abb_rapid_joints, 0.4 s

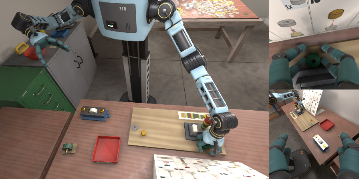R joints -15 61 30 126 -65 77 -129, 388 -236 384, 24 80 -55, 92 -37 -12, 112, tips 19 -66 131, 19 66 131, -19 66 131, -19 -66 131. L joints 24 40 4 47 -141 72 -117, 470 573 36, 17 1 -98, 5 -100 0, 33, tips 19 24 131, 19 -25 131, -19 -26 131, -19 25 131. Torso joints 818. Base. Camera 784 346 775, -59 -26 -76, -34 94 -6
T_ROB_R: MoveAbsJ [-15.1,60.9,29.8,125.8,-64.7,77.3,-128.7], vmax, fine, tool0;
T_ROB_R: g_MoveTo 111.7;
T_ROB_R: Set_thumb [18.6,-65.8,131.2];
T_ROB_R: Set_index [18.6,65.7,131.2];
T_ROB_R: Set_middle [-18.6,65.7,131.2];
T_ROB_R: Set_ring [-18.6,-65.7,131.2];
T_ROB_L: MoveAbsJ [23.6,39.8,4.2,46.7,-141.2,71.7,-117.4], vmax, fine, tool0;
T_ROB_L: g_MoveTo 32.5;
T_ROB_L: Set_thumb [18.6,23.7,131.0];
T_ROB_L: Set_index [18.6,-25.0,131.2];
T_ROB_L: Set_middle [-18.6,-26.1,131.1];
T_ROB_L: Set_ring [-18.6,25.4,130.8];
Set_torso [817.6];
Set_base [0.0,0.0,0.0];

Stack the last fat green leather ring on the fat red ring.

T_ROB_R: MoveAbsJ [-15.0,61.0,29.7,125.7,-64.6,77.3,-128.7], vmax, fine, tool0;
T_ROB_L: MoveAbsJ [23.6,39.8,4.2,46.6,-141.1,71.5,-117.4], vmax, fine, tool0;
T_ROB_L: g_MoveTo 18.6;
T_ROB_L: Set_thumb [18.6,17.7,130.0];
T_ROB_L: Set_index [18.6,-17.0,129.2];
T_ROB_L: Set_middle [-18.6,-16.1,129.1];
T_ROB_L: Set_ring [-18.6,16.4,128.8];
Set_base [-0.1,0.1,0.0];
